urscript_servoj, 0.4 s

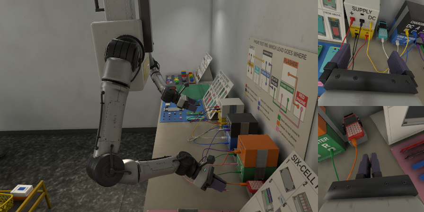R joints -15 32 -32 105 -51 -51 -91, 383 -292 53, 86 -26 -44, -29 -96 0, 7. L joints -3 62 -60 131 -46 -62 -83, 325 277 167, 90 -1 -43, -1 -100 0, 94. Torso joints 527. Base. Camera 219 -995 681, -8 93 -37, 100 6 -6
servoj([-0.2596, 0.5633, -0.5593, 1.8305, -0.8822, -0.8829, -1.5908]) # right
rq_move(235) # right
servoj([-0.0608, 1.0902, -1.0482, 2.2847, -0.7959, -1.0890, -1.4440]) # left
rq_move(1) # left
set_torso([0.527])
set_base([0.000, 0.000, 0.0000])

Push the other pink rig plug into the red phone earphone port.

servoj([-0.1454, 0.6831, -0.6191, 1.7729, -0.7692, -0.6440, -1.6357]) # right
rq_move(255) # right
